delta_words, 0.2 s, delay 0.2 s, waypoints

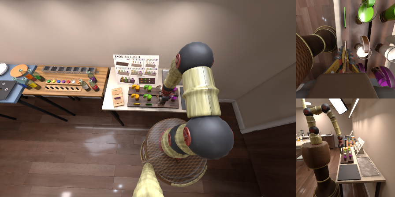R 124 943 417, -6 100 -1, 3 1 100, 2. Camera 1041, 0 90 44, 100 0 0

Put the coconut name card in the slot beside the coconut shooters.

R down 9 tipaway 0 close 2
